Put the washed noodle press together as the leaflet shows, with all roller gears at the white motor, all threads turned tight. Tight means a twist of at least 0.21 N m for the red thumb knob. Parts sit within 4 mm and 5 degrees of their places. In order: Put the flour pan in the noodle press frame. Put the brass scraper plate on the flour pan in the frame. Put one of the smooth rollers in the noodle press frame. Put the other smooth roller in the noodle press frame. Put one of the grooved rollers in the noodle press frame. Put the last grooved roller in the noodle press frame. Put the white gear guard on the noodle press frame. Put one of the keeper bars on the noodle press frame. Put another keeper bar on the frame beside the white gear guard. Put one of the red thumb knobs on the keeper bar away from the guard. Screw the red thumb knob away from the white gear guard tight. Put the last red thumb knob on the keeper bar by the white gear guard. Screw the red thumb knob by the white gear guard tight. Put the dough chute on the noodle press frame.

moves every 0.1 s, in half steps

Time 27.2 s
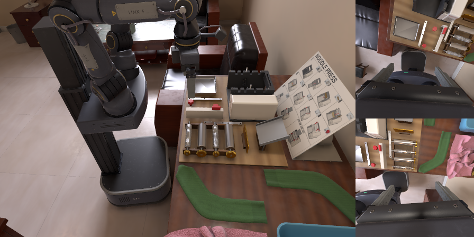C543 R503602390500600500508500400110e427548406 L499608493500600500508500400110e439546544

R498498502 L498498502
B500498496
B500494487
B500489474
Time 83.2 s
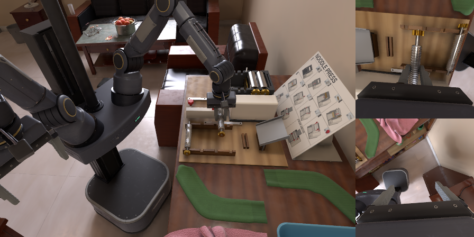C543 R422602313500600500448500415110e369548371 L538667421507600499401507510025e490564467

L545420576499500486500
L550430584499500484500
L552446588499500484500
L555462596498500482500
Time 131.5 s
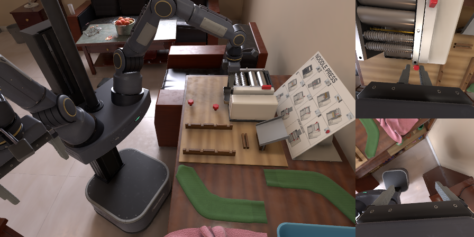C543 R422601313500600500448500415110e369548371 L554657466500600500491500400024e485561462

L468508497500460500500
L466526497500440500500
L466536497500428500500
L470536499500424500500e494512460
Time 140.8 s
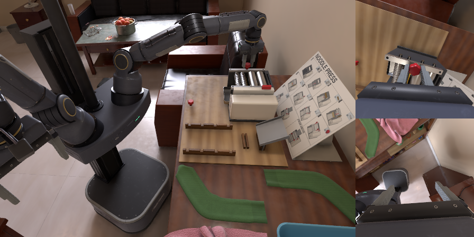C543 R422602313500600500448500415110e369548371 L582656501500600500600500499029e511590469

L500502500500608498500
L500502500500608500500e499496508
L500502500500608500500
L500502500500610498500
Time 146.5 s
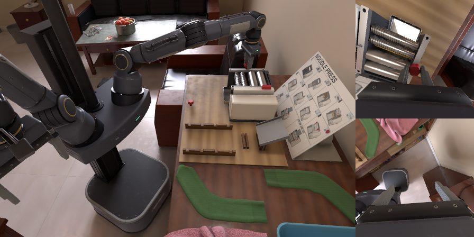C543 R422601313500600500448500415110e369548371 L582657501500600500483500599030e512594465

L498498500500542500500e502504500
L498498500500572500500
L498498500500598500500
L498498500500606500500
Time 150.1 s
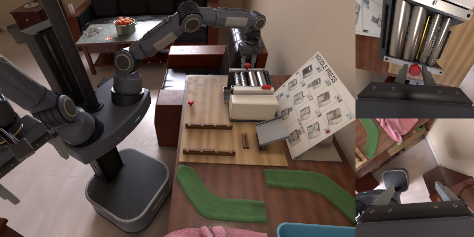C543 R422601313500600500448500415110e369548371 L582658501500600500402500482038e508583481

L498498500500388500500
L498498500500388500500
L498498500500392500500
L498500500500390500500e506512481
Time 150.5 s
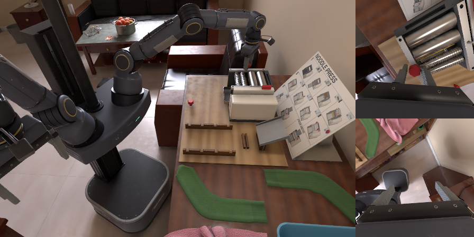C543 R422601313500600500448500415110e369548371 L582657501500600500439500421038e508584477

L498498500500390500500
L498498500500392500500
L498498502500390500500
L498498500500390500500e507514483
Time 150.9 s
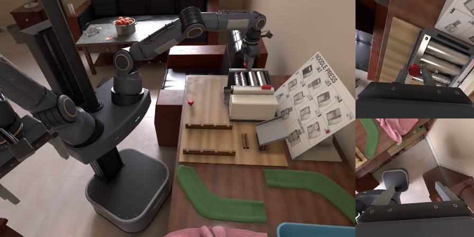C543 R422601313500600500448500415110e369548371 L582657501500600500527500404038e509586474

L498498500498390500500
L498500500500388500500
L498500502500390500500
L498498500500390498500e505512484
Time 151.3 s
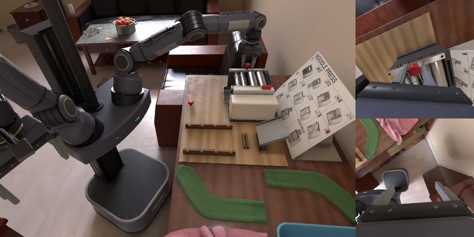C543 R422601313500600500448500415110e368548371 L582657501500600500590500456038e510588471

L496498500500390500500
L498498500500390500500
L498498502500390500500
L498500500500392500500e505516488
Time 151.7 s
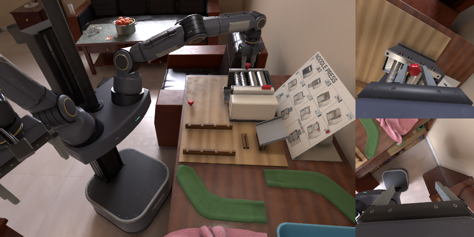C543 R422601313500600500448500415110e369548371 L582657501500600500593500537038e511591469

L498500500500390500500
L498498500500390500500
L498498502500390500500
L498498500500390500500e501514488
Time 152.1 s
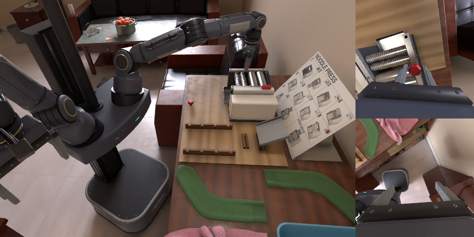C543 R422601313500600500448500415110e369548371 L582658501500600500536500593038e512593467

L498498500500394500486
L498498500500418500500
L498498502500444500500
L498500502500472500500
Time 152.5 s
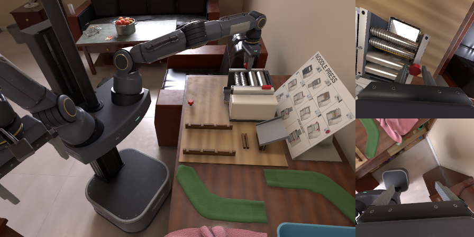C543 R422601313500600500448500415110e369548371 L582657501500600500481500598034e512595466

L498500500
hold
L498498500500500500500
L498498500500500500493
L498498500500500500504
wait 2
L498498500500520500500
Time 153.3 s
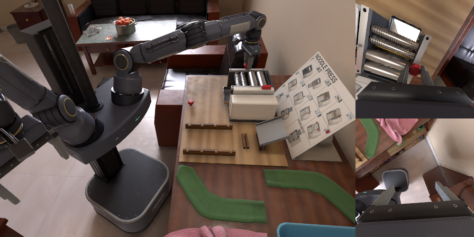C543 R422601313500600500448500415110e369548371 L582657501500600500482500598029e512595466

L498498500500542498500
L498500500500572498500e498498498
L498500500500598500500
L498500500500608500500
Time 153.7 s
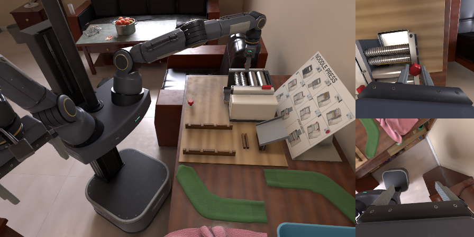C543 R422601313500600500448500415110e369548371 L582657501500600500541500591029e512594466

L498500500500610500500
L498500500500610500500e499492506
L498500500500610500500
L498500500500610500500
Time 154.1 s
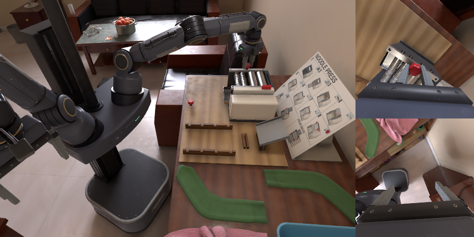C543 R422601313500600500448500415110e369548371 L582658501500600500595500531029e511591468

L498500500500608498500
L500500502500608500500e497494508
L500500502500610500500
L500500500500612500500
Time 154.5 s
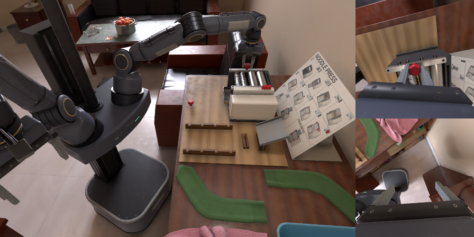C543 R421602313500600500448500415110e369548371 L582658501500600500587500451029e510589470

L500500500500612500500
L500500500498610500500e499496512
L500500500498610500500
L500500500500612500500
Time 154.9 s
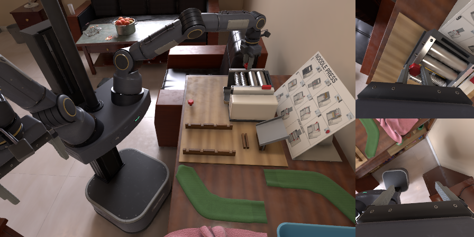C543 R422602313500600500448500415110e369548371 L582658501500600500523500403029e510587473

L500500500500612498500
L502500500500610498500e497494512
L502500500500610500500
L502500500500608500500
